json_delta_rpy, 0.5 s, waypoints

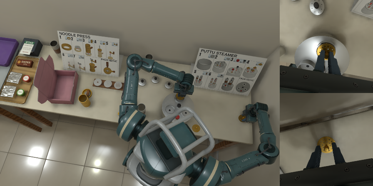R 569 -330 24, 0 1 -100, -91 -42 -1, 30. L 410 96 164, -1 0 -100, 44 -90 0, 11. Base. Camera -135 27 1395, 31 22 -93, 57 -82 0

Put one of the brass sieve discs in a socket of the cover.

{"right": {"position": {"x": -0.1, "y": 0.0, "z": 0.2}, "rotation": {"roll": -0.1, "pitch": -0.4, "yaw": 0.4}}, "left": {"position": {"x": -4.3, "y": -1.8, "z": -9.0}, "rotation": {"roll": -0.1, "pitch": -0.4, "yaw": -0.3}, "grip": 0.00}, "base": {"forward": 0.0, "left": 0.1, "turn_left": 0.0}}
